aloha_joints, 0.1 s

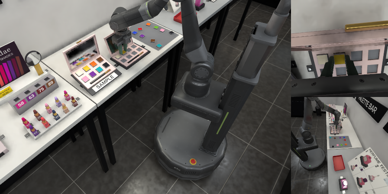R joints -13 30 88 0 62 27, 531 43 893, 0 0 -100, -24 -97 0, 28. Torso joints 353. Camera -49 921 1708, 28 -58 -77, -89 -45 1
[-0.231, 0.527, 1.535, -0.005, 1.080, 0.478, 0.25, 0.353]

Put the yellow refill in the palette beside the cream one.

[-0.230, 0.525, 1.535, -0.005, 1.081, 0.476, 0.24, 0.353]
